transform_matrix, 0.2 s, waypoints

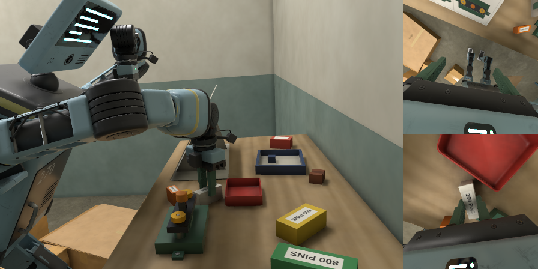R 544 -62 896, 0 0 -100, 61 -79 0, 26. L 324 170 1123, 0 0 -100, 0 -100 0, 110. Base. Camera 529 -907 1261, 1 97 -24, 100 -3 -8
right matrix: 0.791 0.612 -0.002 0.544 0.612 -0.791 0.003 -0.062 0.000 -0.004 -1.000 0.896; gripper: 0.026
left matrix: 1.000 0.000 0.000 0.324 0.000 -1.000 0.000 0.170 0.000 0.000 -1.000 1.123; gripper: 0.110
base: 0.000 0.000 0.000

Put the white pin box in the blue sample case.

right matrix: 0.786 0.619 -0.002 0.546 0.619 -0.786 0.003 -0.065 0.001 -0.004 -1.000 0.939; gripper: 0.015
